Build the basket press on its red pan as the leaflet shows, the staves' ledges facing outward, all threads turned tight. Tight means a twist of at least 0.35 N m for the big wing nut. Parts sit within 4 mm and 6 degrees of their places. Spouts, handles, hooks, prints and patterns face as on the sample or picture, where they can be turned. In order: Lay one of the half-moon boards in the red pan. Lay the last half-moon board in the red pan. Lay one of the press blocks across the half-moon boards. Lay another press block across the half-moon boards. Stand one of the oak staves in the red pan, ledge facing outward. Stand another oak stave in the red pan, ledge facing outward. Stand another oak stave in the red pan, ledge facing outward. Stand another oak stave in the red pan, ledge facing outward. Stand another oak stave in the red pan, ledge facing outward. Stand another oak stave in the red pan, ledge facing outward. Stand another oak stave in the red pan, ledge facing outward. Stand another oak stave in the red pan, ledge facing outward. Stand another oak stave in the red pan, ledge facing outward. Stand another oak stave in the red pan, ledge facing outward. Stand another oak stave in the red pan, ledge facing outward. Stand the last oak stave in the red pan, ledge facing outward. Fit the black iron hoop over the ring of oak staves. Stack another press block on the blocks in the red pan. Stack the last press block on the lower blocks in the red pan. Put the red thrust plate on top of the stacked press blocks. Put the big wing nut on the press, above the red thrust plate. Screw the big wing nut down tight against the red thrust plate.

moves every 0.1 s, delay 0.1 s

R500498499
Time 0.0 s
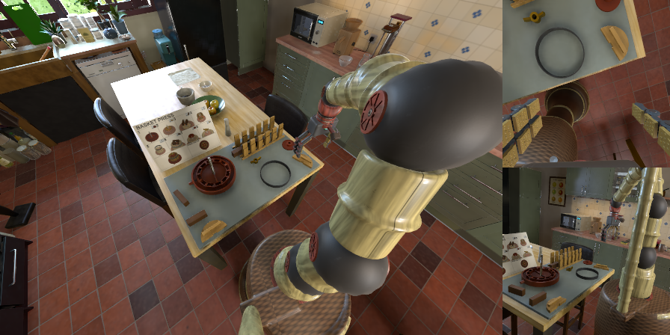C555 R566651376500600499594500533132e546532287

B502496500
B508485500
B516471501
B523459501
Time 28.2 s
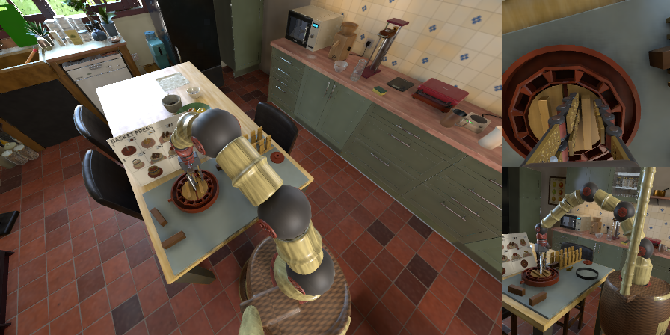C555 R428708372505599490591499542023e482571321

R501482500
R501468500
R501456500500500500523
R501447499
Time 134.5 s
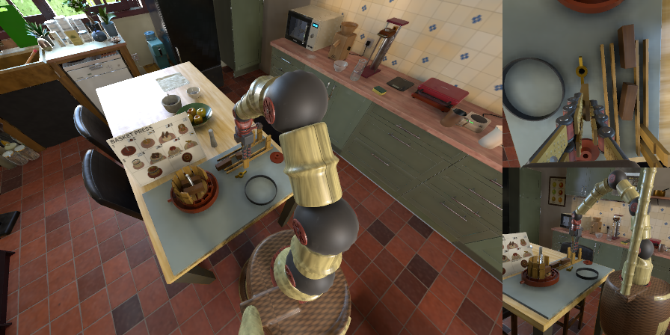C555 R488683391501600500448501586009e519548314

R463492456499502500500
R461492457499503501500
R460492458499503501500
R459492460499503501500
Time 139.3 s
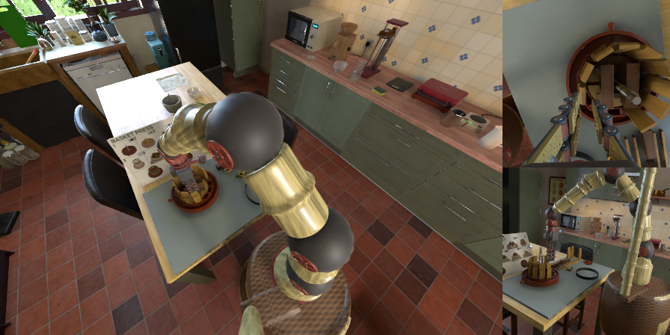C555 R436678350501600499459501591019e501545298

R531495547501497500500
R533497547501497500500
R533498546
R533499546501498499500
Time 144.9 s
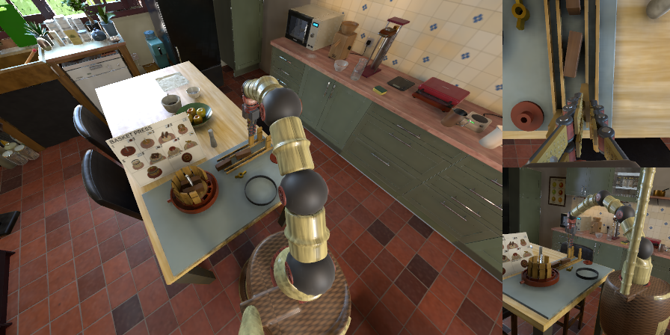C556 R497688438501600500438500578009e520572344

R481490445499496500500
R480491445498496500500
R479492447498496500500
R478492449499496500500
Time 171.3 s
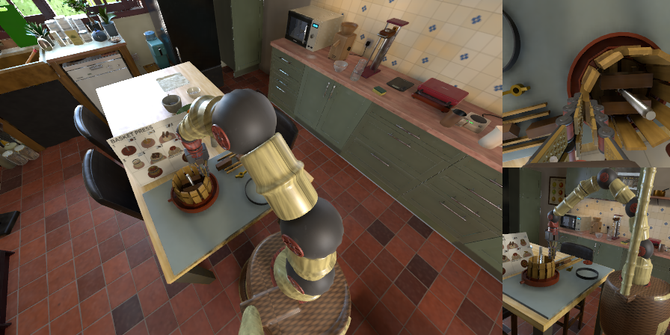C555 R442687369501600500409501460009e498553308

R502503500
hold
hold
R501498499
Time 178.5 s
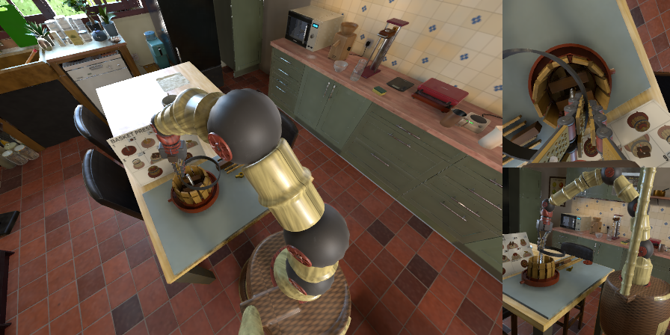C555 R415667358485599497402485484005e497548300

R466503498
R480508499500500501500
R492508499
R500504499
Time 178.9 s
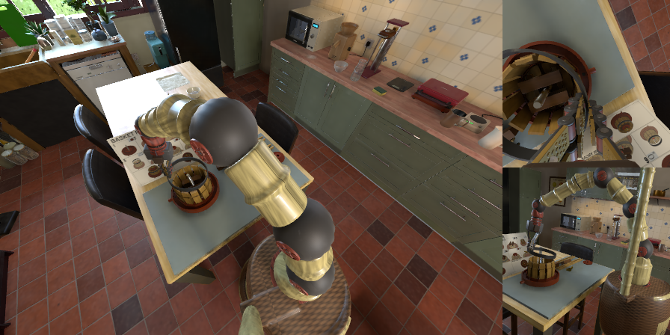C555 R405670357483599497403483484005e491552302

hold
hold
hold
R501502499501499497500
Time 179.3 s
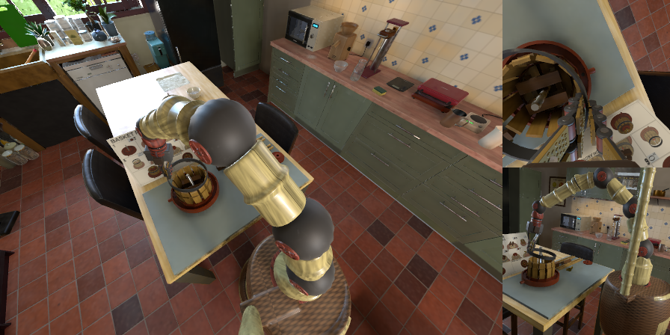C555 R404671357483598497403483484005e490552302

R501505499
R502508499
R502507500501500499500
R503508499
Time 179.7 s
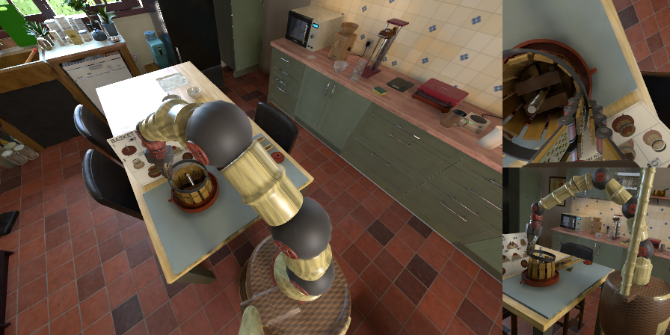C555 R404675357484599498403484483005e489554303

R502508499
R502509499
R502508499500500498500
R502507499
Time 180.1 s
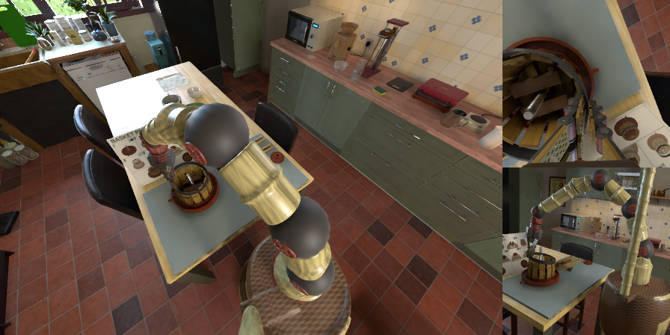C555 R404680357485599498403485483005e487556304

R502506499
R502502499e492501505
Re493500504
Re494499504
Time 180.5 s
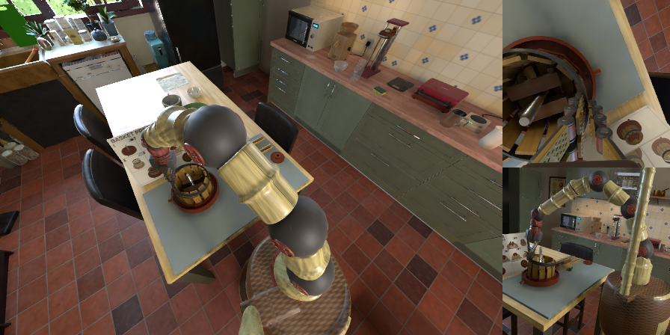C555 R405683357485599498403485483005e487557304

Re494500504
Re493500504
Re494500504
R501499499500500500510
R502498499500500500508
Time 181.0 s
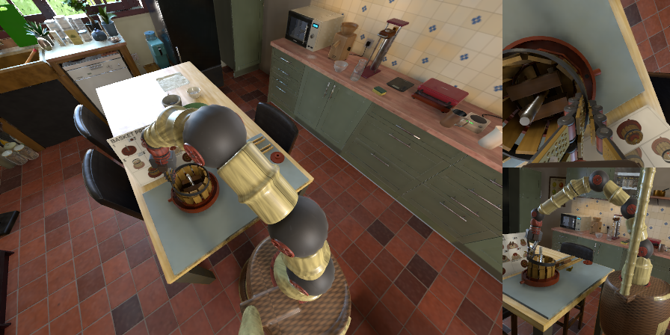C555 R404683357484599498403484483005e487557304

hold
hold
hold
hold
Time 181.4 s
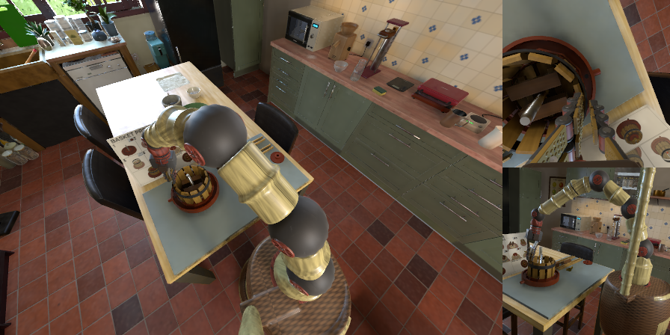C555 R404682357485599498403485483014e486557304

hold
R501499500
hold
hold
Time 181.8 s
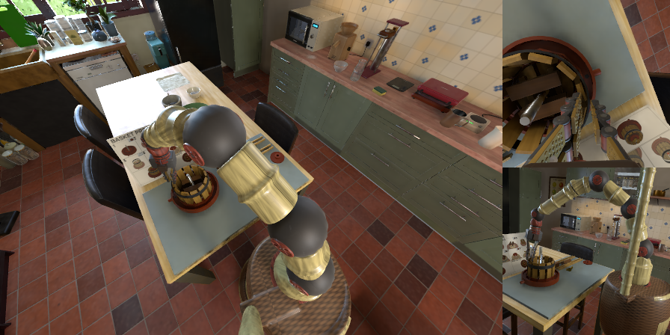C555 R404683357485599498403485483014e486557304

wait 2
R502491499
R503483501500501500532
R509473507500504500500
R518469513500508499500
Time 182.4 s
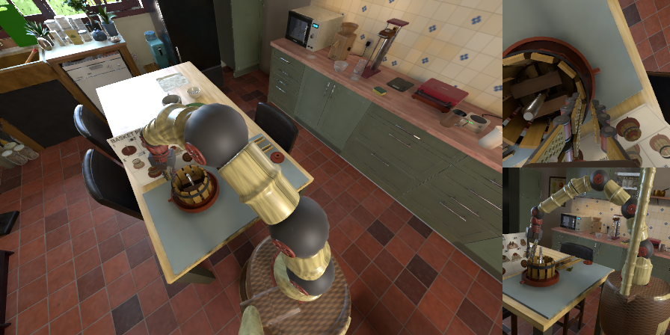C555 R406677359485599498402485486014e489555304

R528474523500513498500
R536486529500518497500
R539498533500520497500
R540505534499520496500
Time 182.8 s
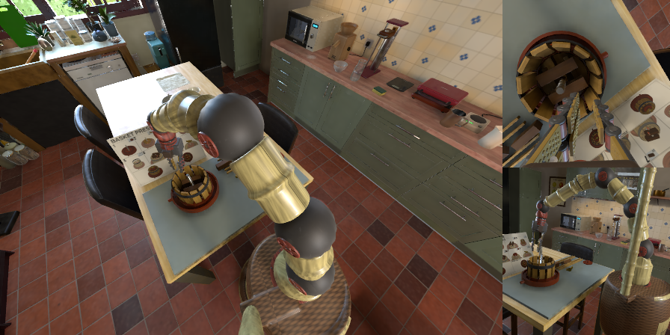C555 R418671370488599501401488508030e495552306

R540509533499520496500
R539511533499520497500
R539513532500520497500
R539515532500520497500
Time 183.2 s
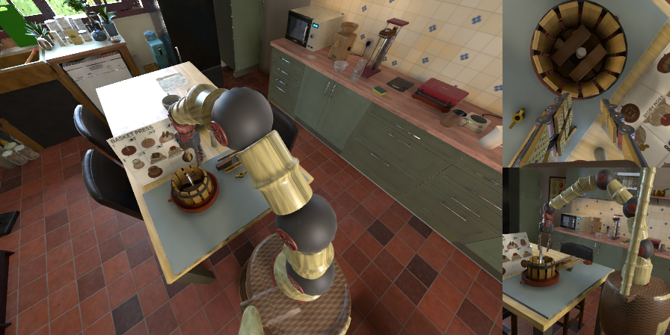C555 R434676384493600502407493537046e498554313

R538517531499519497500
R538519531499519497500
R537521531499518498500
R536523529499518498500
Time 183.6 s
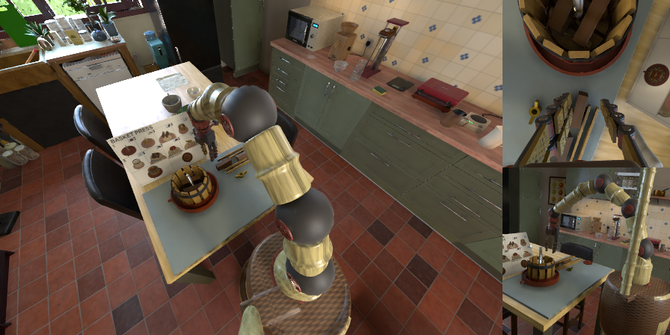C555 R449684397497600501421497561046e501559322

R534527528499517498500
R531530524499515498500
R523532518499511498500
R515530511500508499500
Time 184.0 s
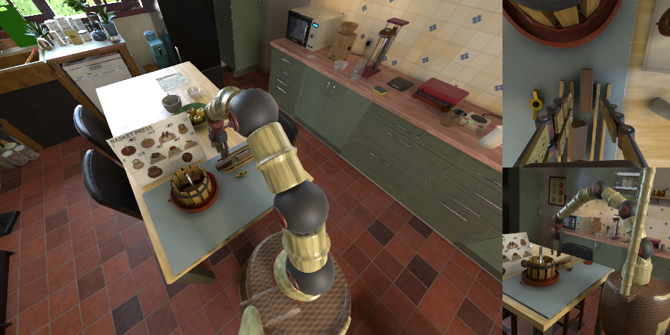C555 R460697408500600499435501576046e502567332

R508524505
R504515500
R502506498
hold
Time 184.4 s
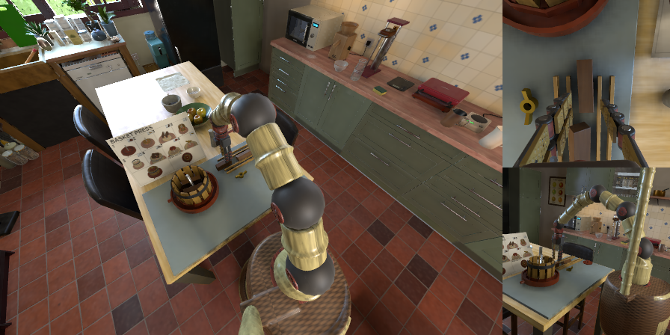C555 R462705409501600499438501578046e502571335

hold
R501502500
R500508500500501500500
R500514499
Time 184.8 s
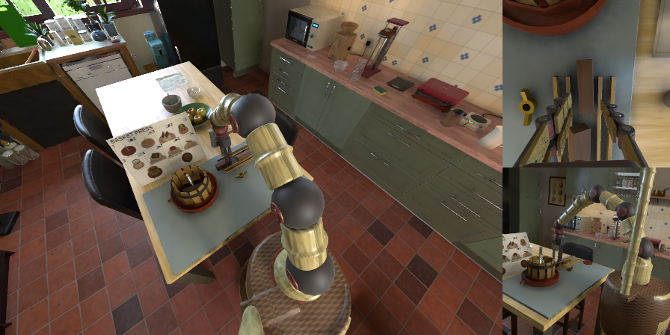C555 R462707409501600499438501579046e501573336

R501516499500500500487
R502514498
R502509499
R501503499
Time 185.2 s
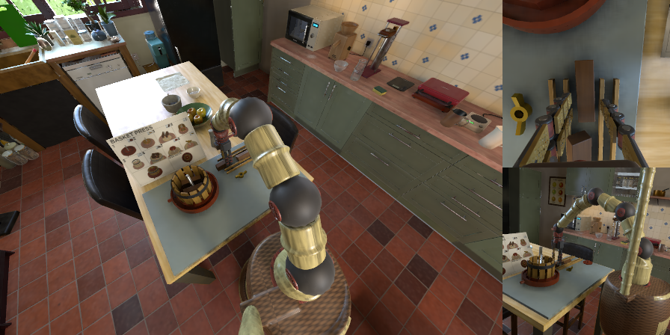C555 R462713409501600499438501579046e501576337

Re497501507
R501498499
R501498499500500500463
hold
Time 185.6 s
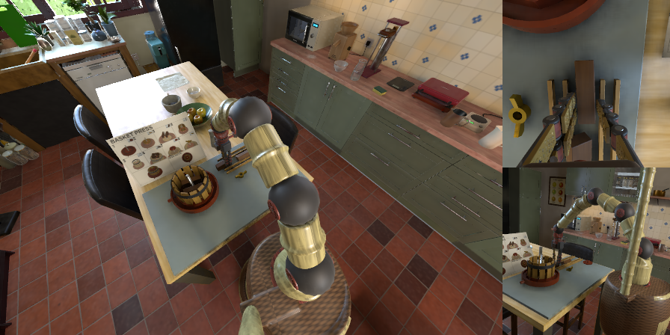C555 R462714409501600499438501579030e500576338

hold
hold
hold
hold
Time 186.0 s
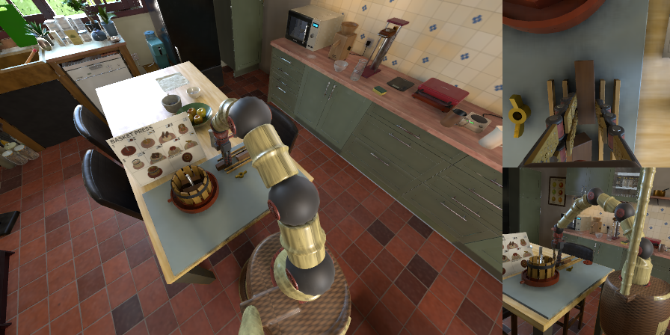C555 R462714409501600499438501579027e500575338

hold
hold
R501490500
R501479500
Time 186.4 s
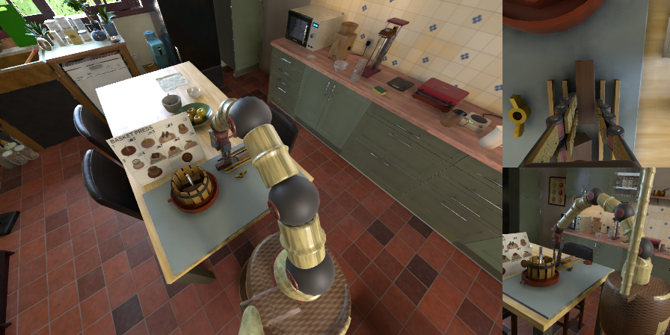C555 R462713409501600499438501579027e500575338

R501463499
R501452497500499500500
R498444495500496500500
R495443491500492500500
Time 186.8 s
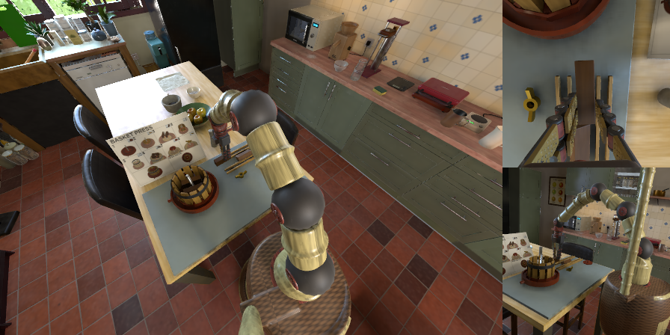C555 R461695408501600500437501577027e503565331

R489447486499487500500
R485452481499483500500
R481460476499478500500
R478466472500474500500
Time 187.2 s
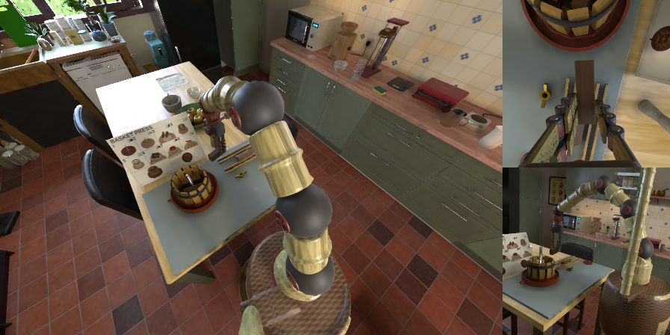C555 R455675401501600500420501560027e504556322

R476474469500472500500
R475479468500471500500
R475485467499470500500
R474489468499469500500
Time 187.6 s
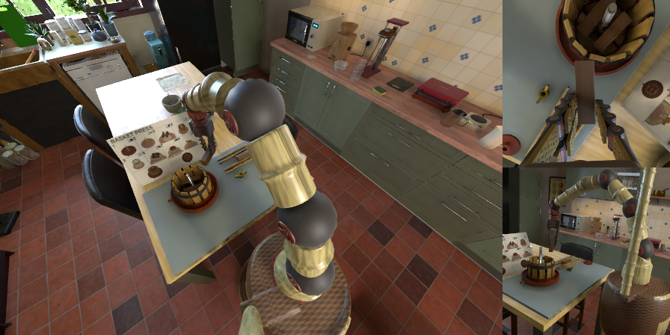C555 R445667389501600500403501522027e502551313

R474494467499469500500
R474499467500470500500
R475508468500471501500
R478518470500473501500
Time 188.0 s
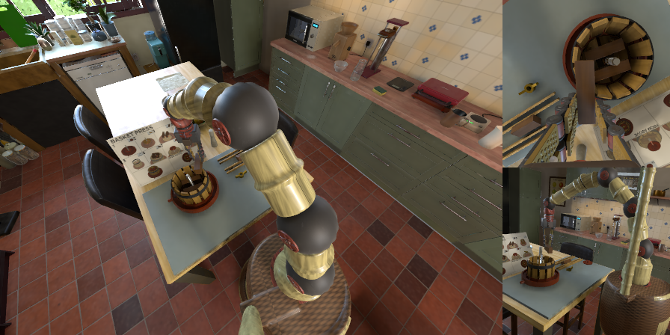C555 R433667375501600501402501479027e498550307

R484528477499480500500
R490531486499488500500
R496527494500494501500
R500517497
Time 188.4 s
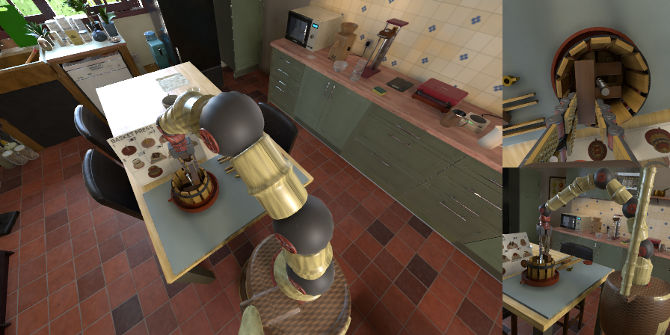C555 R428680369502600500409501458027e493554308

R502507498
hold
R502498499
hold
